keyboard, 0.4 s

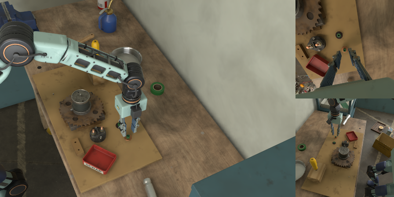R 17 1056 751, 0 100 -1, 88 1 47, 30. Camera 1125, 6 76 65, 100 -8 0

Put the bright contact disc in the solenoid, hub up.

> f26
